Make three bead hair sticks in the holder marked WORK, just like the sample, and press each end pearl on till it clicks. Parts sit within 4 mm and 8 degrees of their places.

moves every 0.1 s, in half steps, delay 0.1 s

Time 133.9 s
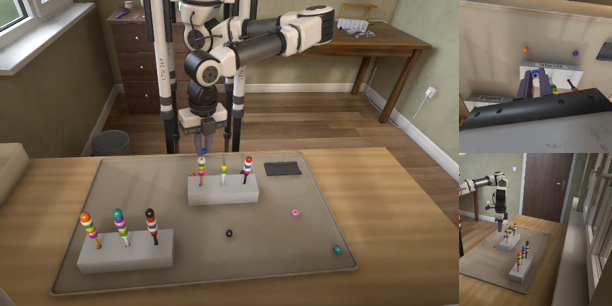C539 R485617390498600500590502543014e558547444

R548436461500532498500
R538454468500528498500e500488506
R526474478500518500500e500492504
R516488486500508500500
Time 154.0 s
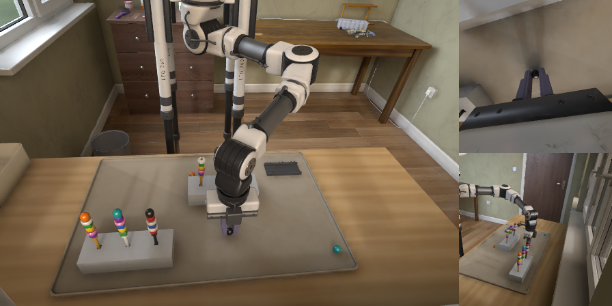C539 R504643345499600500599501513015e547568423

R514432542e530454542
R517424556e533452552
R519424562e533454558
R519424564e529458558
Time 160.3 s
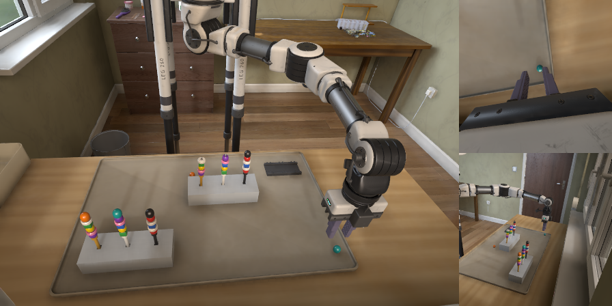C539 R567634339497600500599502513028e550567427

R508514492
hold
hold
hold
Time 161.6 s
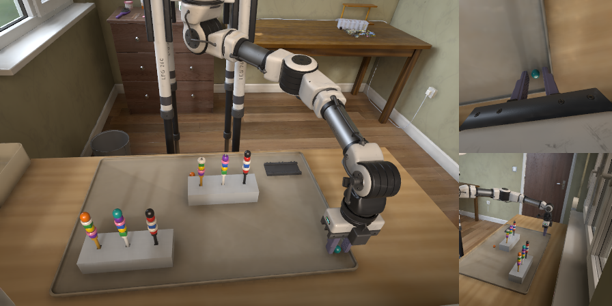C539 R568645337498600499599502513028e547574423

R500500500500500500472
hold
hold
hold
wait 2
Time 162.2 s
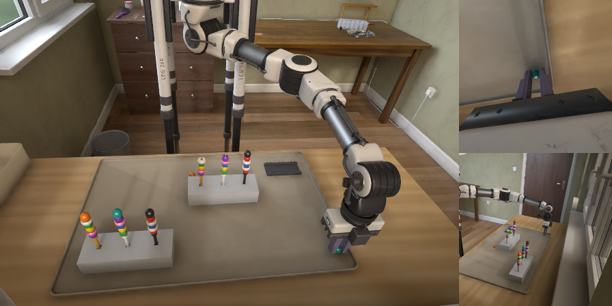C539 R568645337498600499599502513015e547574423

R498498500
R494484504
R486466510
R466454522
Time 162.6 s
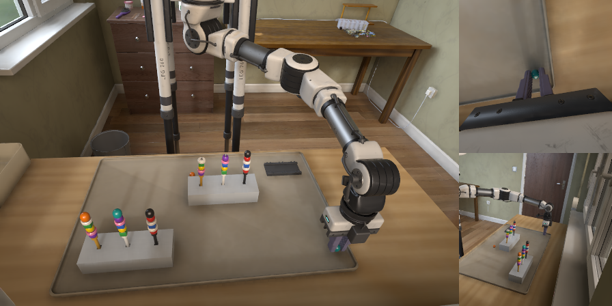C539 R568643337498600500599502513015e548574424

R444448535
R429448543
R423450547e527454544
R419452547e522452542
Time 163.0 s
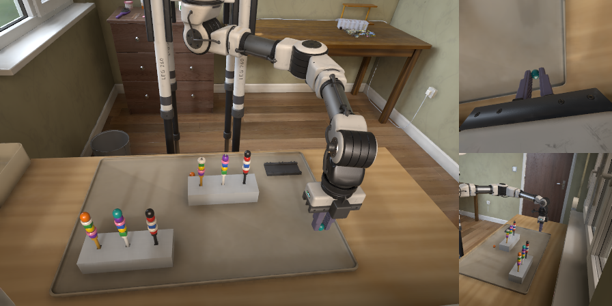C539 R557633344499600499599501513015e555568433

R419452549e518462538
R419452547e514468534
R419452547e508466524
R419450547e506464524
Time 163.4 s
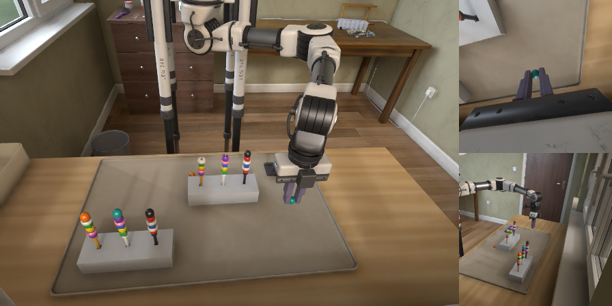C539 R538621355499600499599501513015e559558442

R419450547
R419450547
R419450547
R419452547e494466506
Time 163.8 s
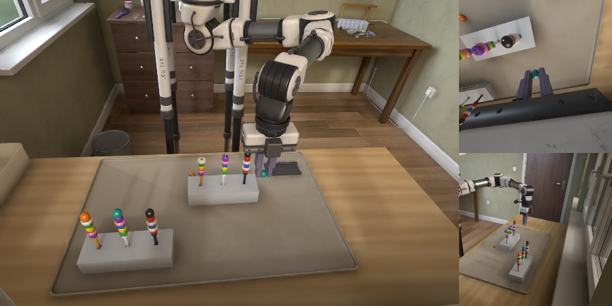C539 R523611364499600499599501513015e560551446

R421452543e492462504
R432458539e492470500
R444468533e492478498
R460484524
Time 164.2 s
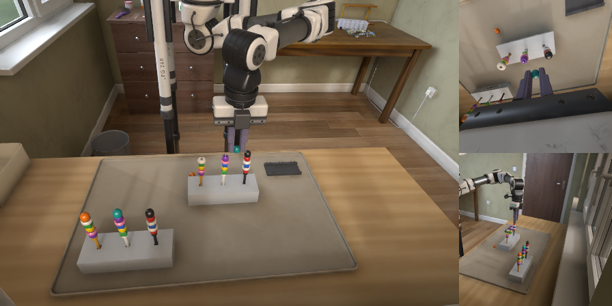C539 R505600375499600499599501513015e558544447

R474496514
R488500506
hold
R500500500
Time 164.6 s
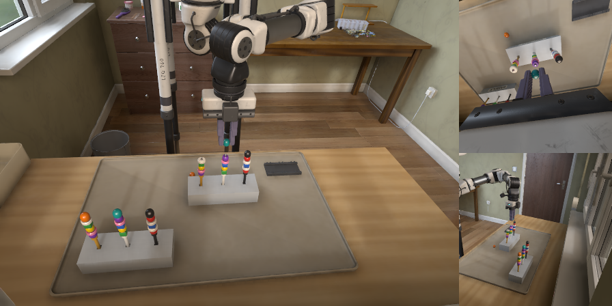C539 R500599378499600500599501513015e557542447

hold
R500504500
R500514500
R500526502
R500532502
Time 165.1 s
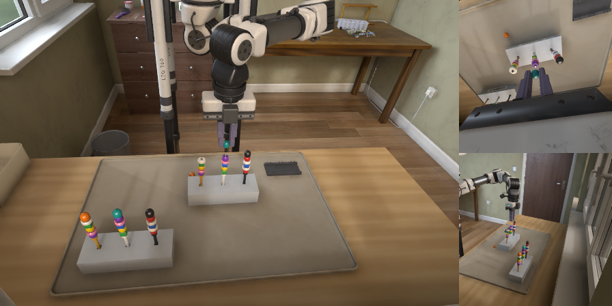C539 R500601378499600500599501513015e558543447

R500530502
R498522500
R498516500
R494510502
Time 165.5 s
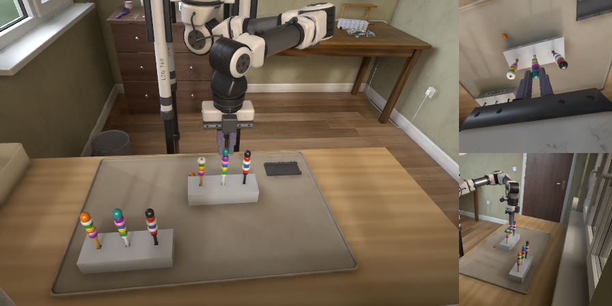C539 R500607378499600500599501513015e558546446

R490504506e500496500
R494504504e498496498
R500506500e500498500
R500510498
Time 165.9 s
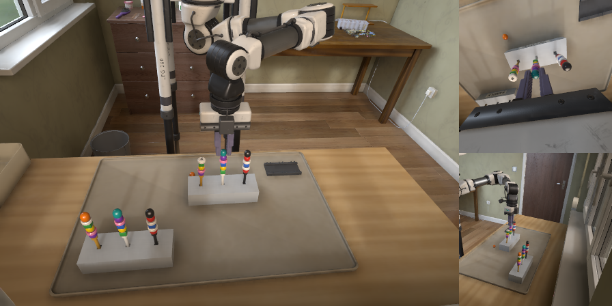C539 R499608379499600499599501513015e558546446

R500512500
R500514500
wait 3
R502508502
R502506502
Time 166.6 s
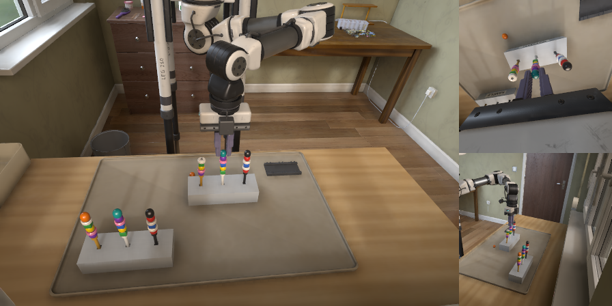C539 R499608378499600499599501513015e558546445

R500504500
R500504500500500500510
R500504500500500500504
hold
hold
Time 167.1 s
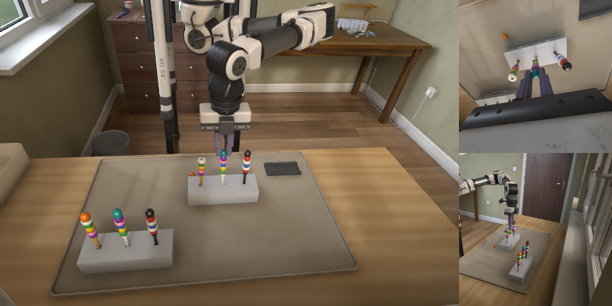C539 R499608379499600499599501513019e558546446

hold
hold
R500498500
R500490500
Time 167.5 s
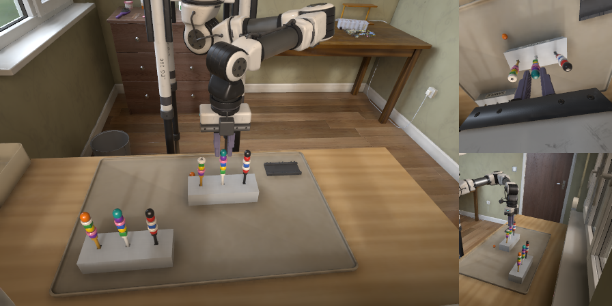C539 R499609379499600499599501513019e558546446

R500482500
R500470500
R498464502500500500513
R482474514
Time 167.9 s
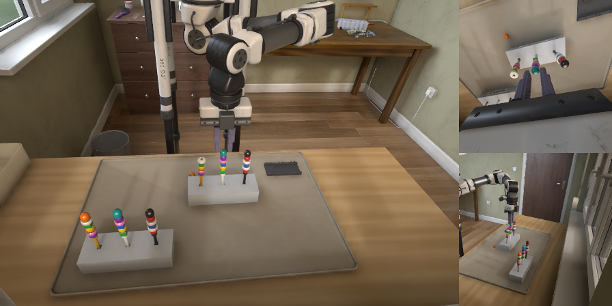C539 R499604379499600499599501513019e558545446

R464492528e494486498
R450526535e494496490
R446556539e496512484
R450576537e496524478
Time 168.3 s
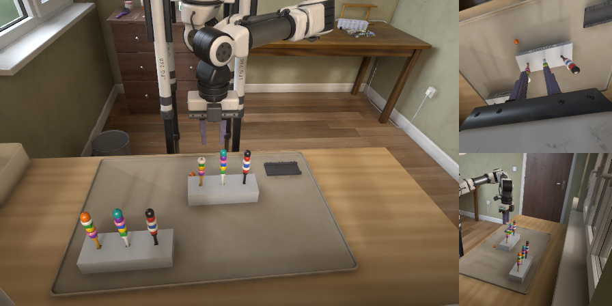C539 R492604384500600499599500513032e557543445

R454582533e496530474
R458582530e494532470
R462582528e494534470
R470574524e494534474
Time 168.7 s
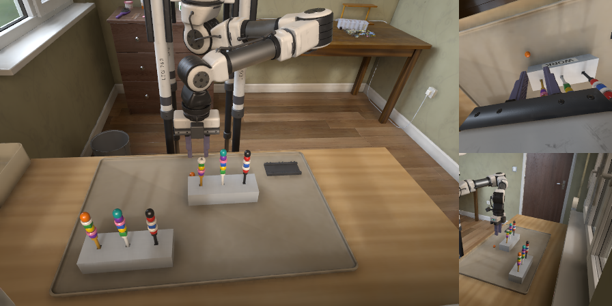C539 R481621391499600499599501513032e556549439

R476562518e492532476
R486544510e494522484
R494528506e500514494
R498514502e498508496
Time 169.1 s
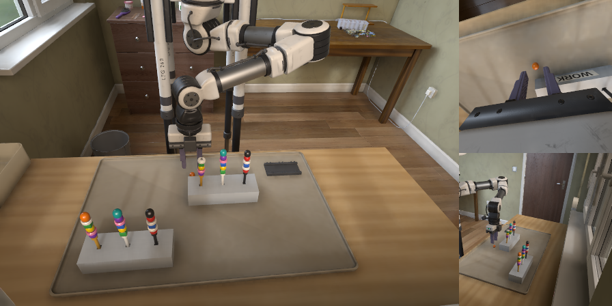C539 R476635395499600500599501513032e554555434

Re502502500
hold
hold
R502516498
R502534496
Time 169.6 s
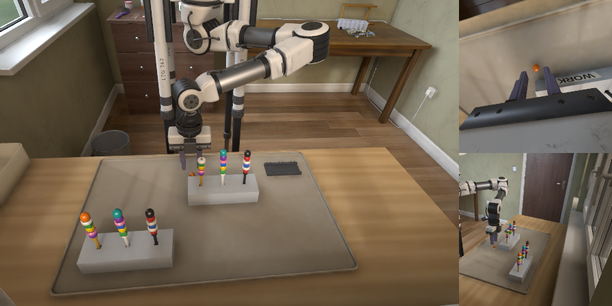C539 R476636395499600499599501513032e554556434

R502536498
R502528500
R500518500
R500510500
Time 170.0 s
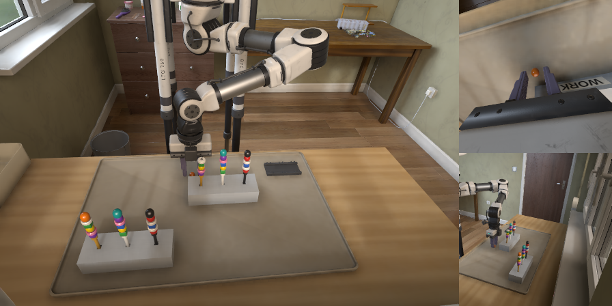C539 R476643394499600500599501513032e554560433

hold
hold
R500498500500500500468
hold
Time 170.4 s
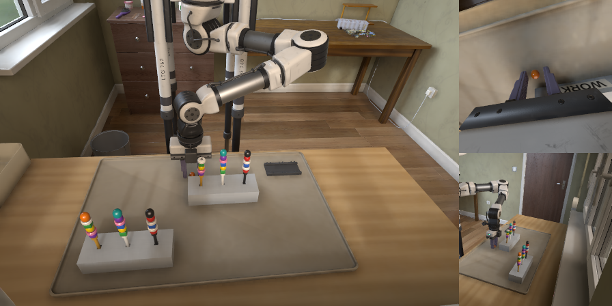C539 R476644394499600500599501513032e554561432

hold
hold
hold
hold
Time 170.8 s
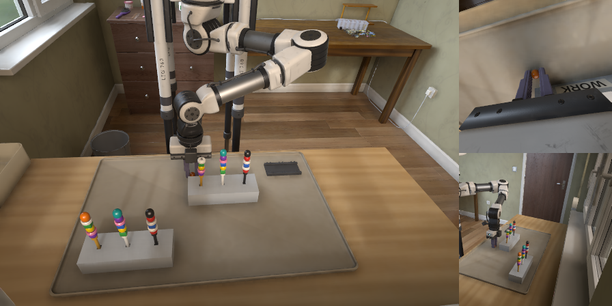C539 R476644394499600500599501513015e554561432

R500498498
R500480498
R502458496e500472506
R504432490e500458510
R506412484e500452514
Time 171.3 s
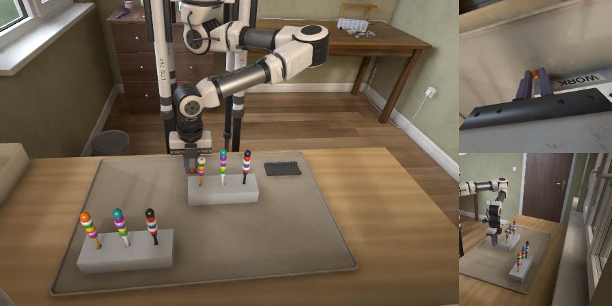C539 R476638394499600499599501513015e554558433

R510402476e502452518
R514398470e502454518
R518400460e496458512
R523408452e492466504
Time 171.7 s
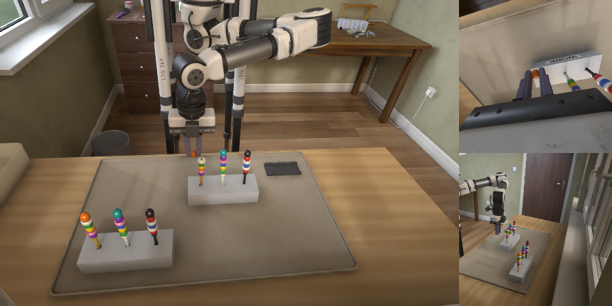C539 R479616388499600499599501512015e554548437

R525424450e492474500
R523442452e490482494
R516468462e492488494
R510488474
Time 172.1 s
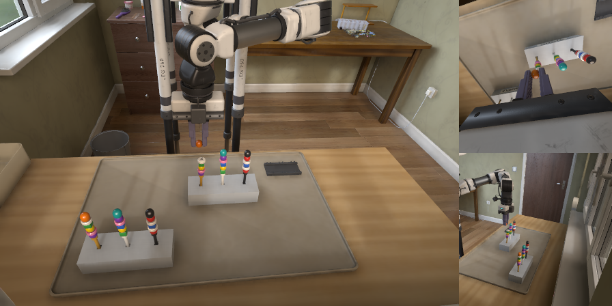C539 R484602379499600500599501512015e552542437

R506498488
hold
R502500500
hold
R500502500
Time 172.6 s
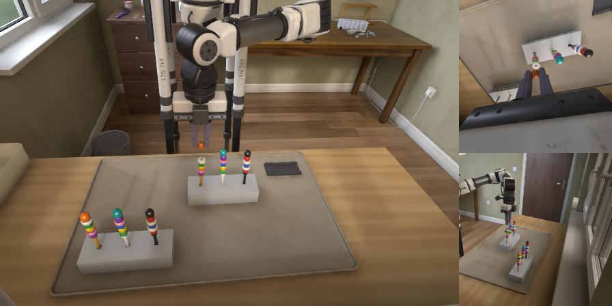C539 R485600376499600500599501512015e551541436

R502514498
R502526496
R502530498
R500528500
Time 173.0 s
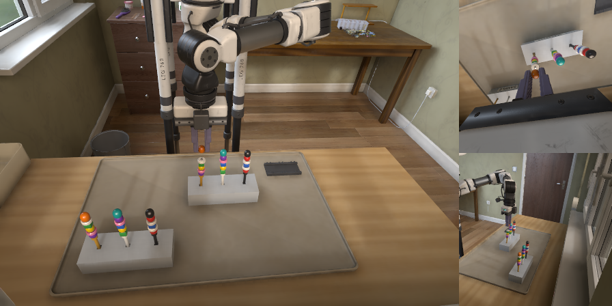C539 R486604375499600500599501512015e552543436

R500522500
R498516502
R494510506
R490504510
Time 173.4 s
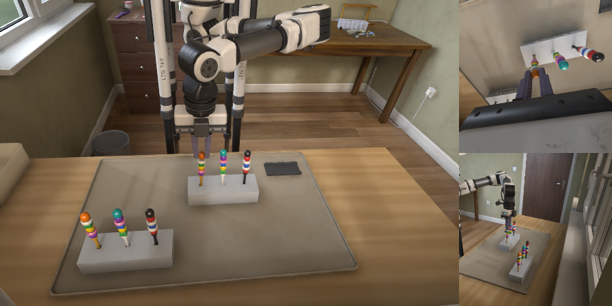C539 R485608376499600500599501512015e552545435

R492504508
R498508502
R500510500
R500512500e500500500
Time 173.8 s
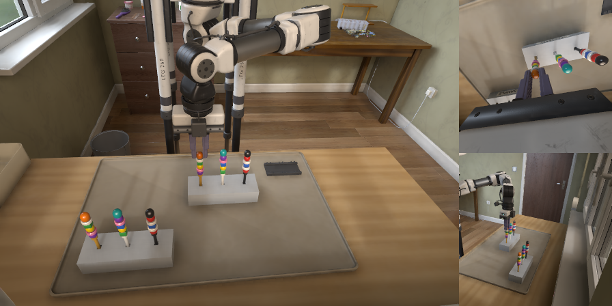C539 R484609377499600499599501513015e552546435

hold
R500512500
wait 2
R500508500
R500504500
R500502500
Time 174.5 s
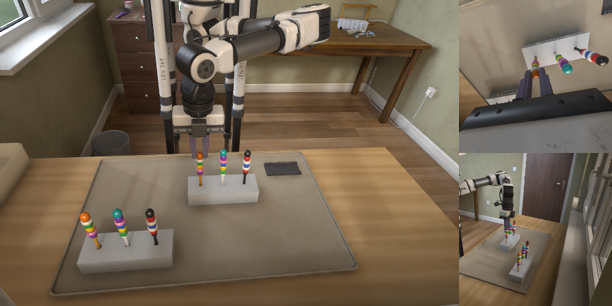C539 R484609377499600499599501513015e552545435

R500502500500500502510
R500502500500500502504
R500500500
R500494500
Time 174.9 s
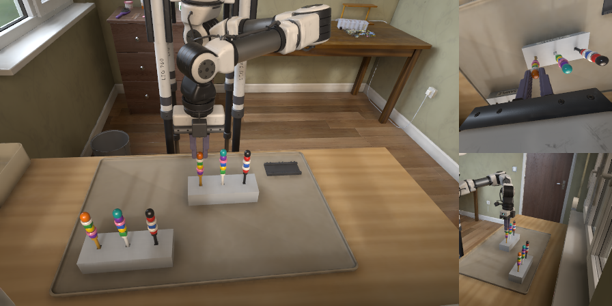C539 R484609377499600499599501513015e552546435

R500482500
R500468500
R500454502500500500540
R500432508500500500540e494462512
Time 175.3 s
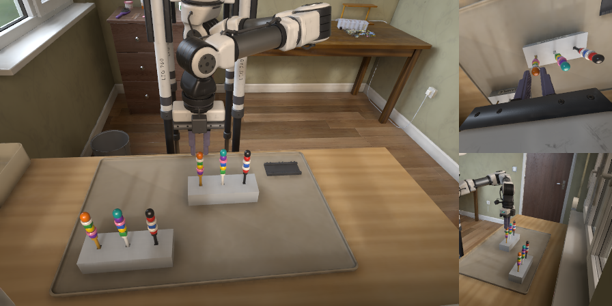C539 R484606377499600499599501512019e552544436

R498414516500500500540e494454518
R498414524500500500540e494458520
R496426524502500500540
R498446518502500500539
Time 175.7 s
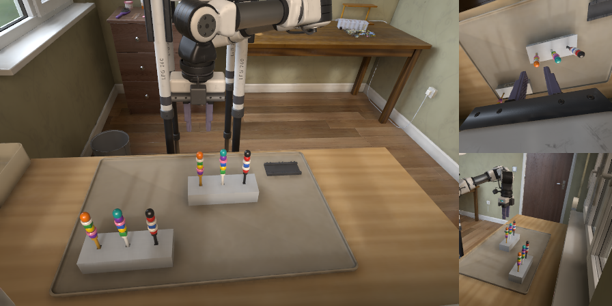C539 R484589380499600499599501512041e551536439

R498466512
R500486508
R500496502
hold
